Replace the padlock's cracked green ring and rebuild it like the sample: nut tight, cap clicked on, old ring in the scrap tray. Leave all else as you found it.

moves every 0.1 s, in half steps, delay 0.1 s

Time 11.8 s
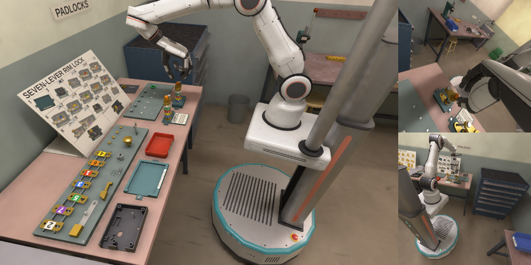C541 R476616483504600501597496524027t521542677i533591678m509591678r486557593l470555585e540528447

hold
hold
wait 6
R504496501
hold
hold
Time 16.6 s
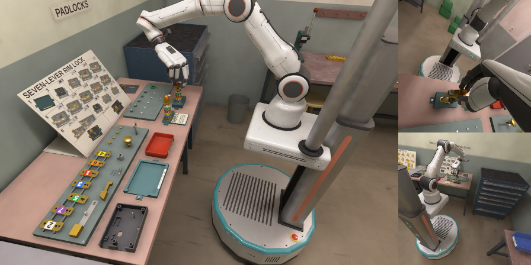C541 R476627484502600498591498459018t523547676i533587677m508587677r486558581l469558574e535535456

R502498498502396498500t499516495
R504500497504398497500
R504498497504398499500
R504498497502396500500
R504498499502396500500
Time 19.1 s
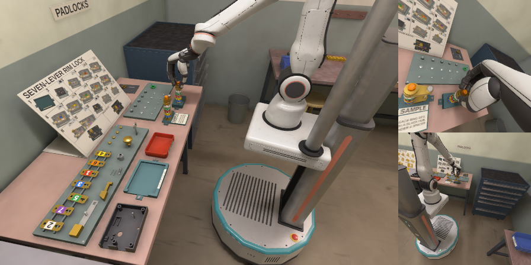C541 R477626483498600502428497570019t521547676i533586677m508588677r486561579l469559572e589508437

R500492500500546500500t500499500i500501500
R498494498500566500500t500499500i500502500m500502500
R498496498500580500500t500498500i500502500m500502500
R498498498500590498500i500501500m500501500
R498500498500594498500t500498500i500501500r500498503l501498503
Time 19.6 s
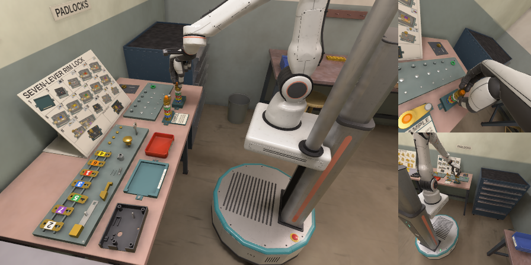C541 R476625483498600503477497597024t520544677i534589677m508590677r486561579l469559572e576510437

R498502500500596498500t501498500i500502500m500501500r500498505l500498505
R500502500499596496500r500497510l501496506
R500502500497596496500i500502501l501498507
R500502500498598498500r500500505l501500505
R500502502498598498500r500500503l501501504
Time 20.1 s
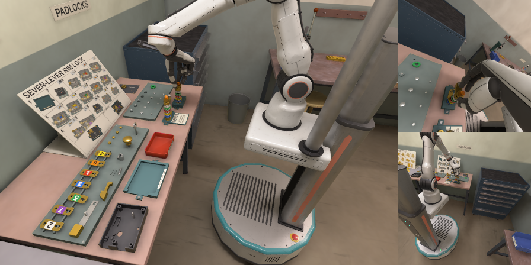C541 R476624483501600503563497577028t521542677i534591678m508591677r486558589l469555580e550521441

R500502502498598498500r500500503
R500502502496596499500l500500502
R502502502496596501500r500499502l500500502
R503502504498598500500
R503500504496596501500
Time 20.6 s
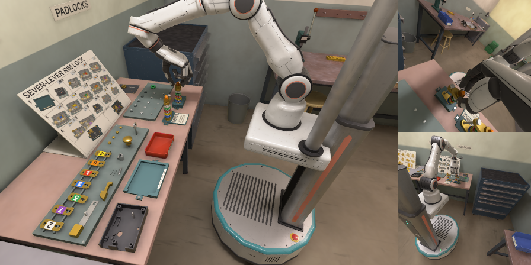C541 R476625483503600501600497496028t521542676i534592678m508591677r486557593l469556585e535534453

R503500504496596503500
R505500503496598503500
R504500501496592503500
R502504502496572503500
R502506502498548502500
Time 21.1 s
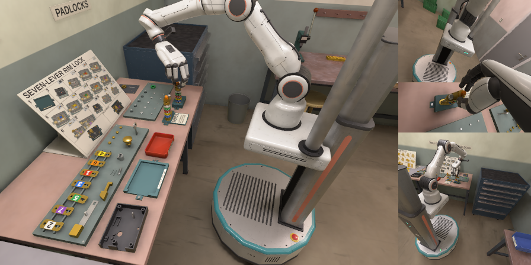C541 R476626484503600498556496417028t521542676i534592678m508591677r486557594l469556585e539534464

R502506502499524504500
R502500500499508504500
R502498500
hold
hold
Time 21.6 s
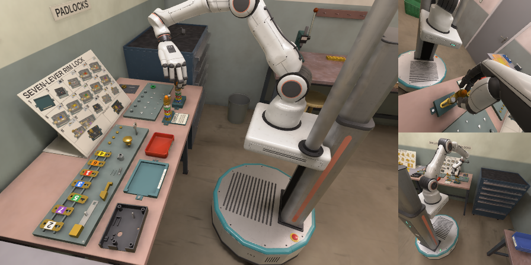C541 R476627484502600497546497411029t521542676i534592678m508591677r486557594l469556585e541533465

hold
Rt500502500i500496500m500498501
Rt500505500i500494500m500496501
Ri500494500m500495500
Rt500504500m500496500
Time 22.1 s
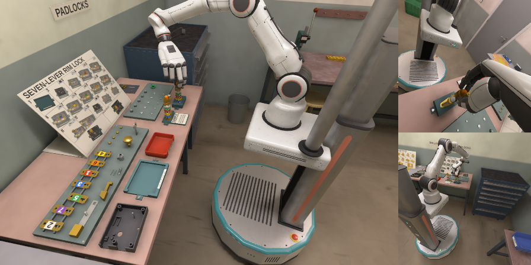C541 R476627484502600497547497412022t521544677i534587679m508588678r486557594l469556585e541533465

Rt500502499i499498499m500498499l501500499
Rt501506498i499497498m500497498r500501497l501500497
R502498500500498500500t501509497i499496498m500496497r500500496l501500496
R502498500500494500500t501507498i499497499m500497498r500500496l501501496
R502498500500484500500r500500496l501501496
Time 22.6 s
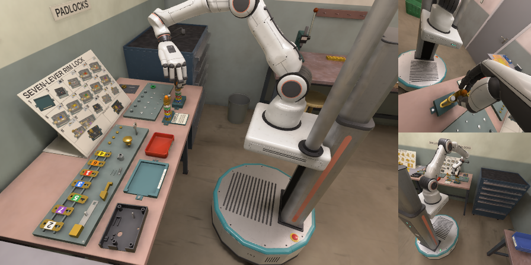C541 R476627484502600497548497413020t521546676i534586678m509587677r486557590l470556581e541533465

R502498498500460500500i500496499r500500496l501501497
R502498498500434500500i500496499m500496499r500501496l500500497
R500498498502414500500t499507498r500501496l500500497
R500498498502402500500t499508498i499496499r500501496l500501497
R499498496502398498500t499509498m500495499r499501496l500501497
